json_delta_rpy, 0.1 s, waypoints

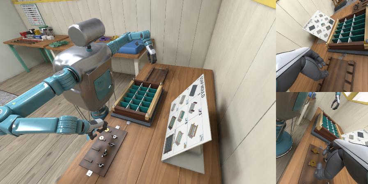R 347 -353 62, 0 0 -100, 37 93 0, 19, tips 17 23 107, 17 71 108, 6 44 74. L 425 335 170, 0 0 -100, -82 57 0, 18, tips 15 -30 124, 21 -63 126, 4 -63 125. Base. Camera 726 -631 660, -33 71 -63, 93 37 -7

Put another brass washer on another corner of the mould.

{"right": {"position": {"x": 0.0, "y": 0.0, "z": -22.0}, "rotation": {"roll": -0.2, "pitch": -0.2, "yaw": 0.7}, "grip": 0.19, "index": {"index_x": 0.0, "index_y": 0.1, "index_z": 0.0}, "middle": {"middle_x": 0.0, "middle_y": 0.0, "middle_z": 0.1}}, "left": {"position": {"x": -0.2, "y": 0.0, "z": -0.1}, "rotation": {"roll": 0.0, "pitch": 0.1, "yaw": -0.3}, "thumb": {"thumb_x": -0.7, "thumb_y": 0.1, "thumb_z": 0.0}, "index": {"index_x": 0.0, "index_y": -0.5, "index_z": 0.0}}, "base": {"forward": -0.1, "left": 0.4, "turn_left": 0.0}}
